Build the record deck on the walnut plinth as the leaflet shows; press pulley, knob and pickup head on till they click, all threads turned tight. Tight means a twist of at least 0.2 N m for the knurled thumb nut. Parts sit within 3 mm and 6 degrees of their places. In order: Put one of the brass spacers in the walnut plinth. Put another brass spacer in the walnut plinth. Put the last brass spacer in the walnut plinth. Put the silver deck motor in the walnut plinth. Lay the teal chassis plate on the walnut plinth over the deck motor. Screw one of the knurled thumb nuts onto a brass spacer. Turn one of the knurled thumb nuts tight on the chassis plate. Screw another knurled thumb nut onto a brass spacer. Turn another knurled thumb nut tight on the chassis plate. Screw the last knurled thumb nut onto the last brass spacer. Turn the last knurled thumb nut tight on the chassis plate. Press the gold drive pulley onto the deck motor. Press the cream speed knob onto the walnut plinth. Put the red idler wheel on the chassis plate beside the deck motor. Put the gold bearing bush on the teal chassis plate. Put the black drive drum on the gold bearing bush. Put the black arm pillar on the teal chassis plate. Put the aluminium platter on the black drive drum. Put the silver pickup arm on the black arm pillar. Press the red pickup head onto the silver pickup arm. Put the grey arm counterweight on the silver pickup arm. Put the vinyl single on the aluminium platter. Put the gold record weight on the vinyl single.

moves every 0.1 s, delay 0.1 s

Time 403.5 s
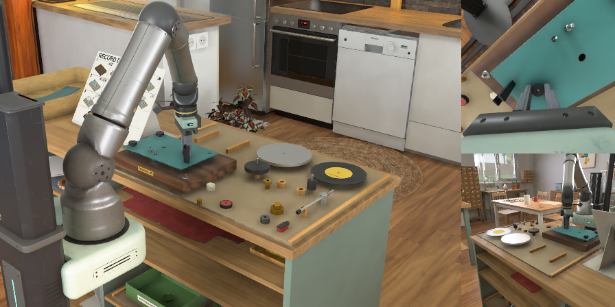C522 R470675675500600500491500600026e458560606

R501500500500555500500
R501500499500555500500
R501500499500555500500
R501500499499555500500
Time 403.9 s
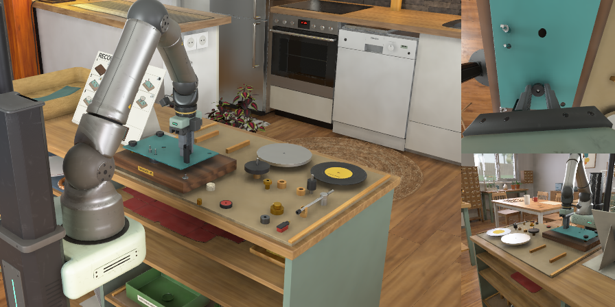C522 R470675675500600501569500572026e451558608

R501500499499555500500
R501500499499555500500
R501500499500555500500
R500500499500555500500e481499508
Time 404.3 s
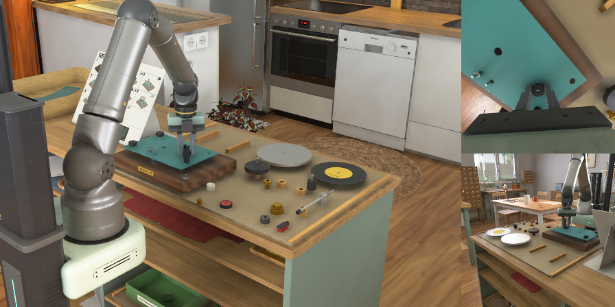C522 R470675675500600500600500495026e444558611

R500500499499555500500
R500499499499555500500
R500499499500555500500
R500499499500555500500
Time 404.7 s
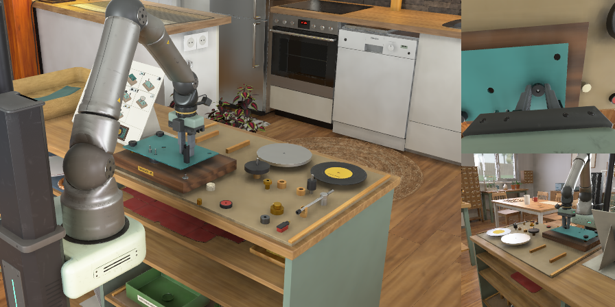C522 R470675675500600500561500421026e437558614

R500499499500555500500
R500499499500555500500
R500499499500555500500
R500499499500555500500
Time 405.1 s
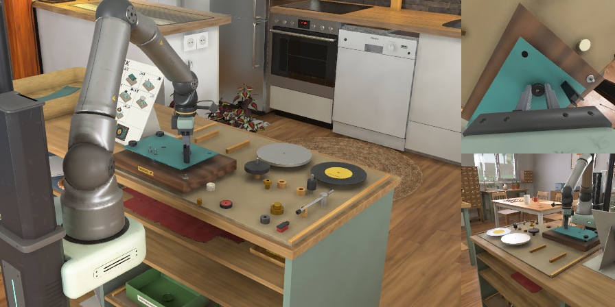C522 R470675675500600500480500402026e430559617

R500499500500555500500
R500499500499555500500
R500499500499556500500
R500499500500556500500
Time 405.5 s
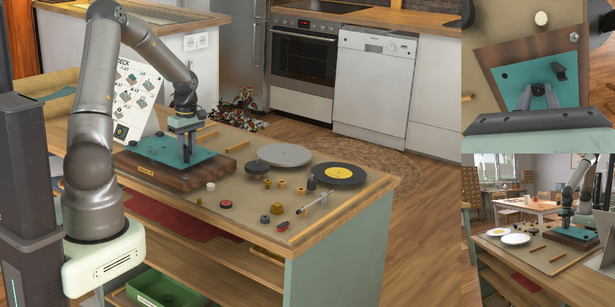C522 R470675675500600499413499450026e423562621

R501499500500555499500
R501499500500552499500
R501500501501533499500
R501500500500511500500
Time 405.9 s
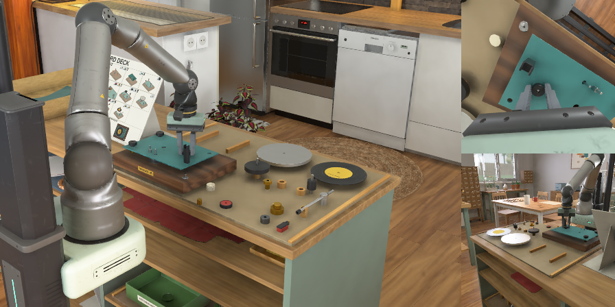C522 R470675675500600500403500526026e417564623

hold
hold
R501500499500511499500
R501500499500520499500
